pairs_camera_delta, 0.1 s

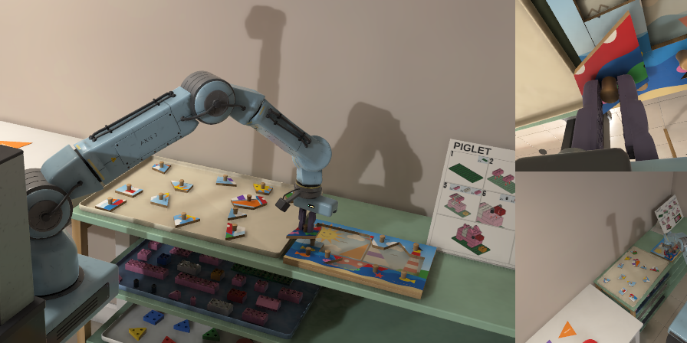R 117 135 1699, -7 92 40, 85 26 -46, 13. Base. Camera 859, 7 -92 -39

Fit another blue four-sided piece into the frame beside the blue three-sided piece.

position x=+47 y=+17 z=-29 rotation rx=-0.8 ry=+11.5 rz=+4.9 grip=-3 | base forward=+0 left=+0 turn_left=+0.0
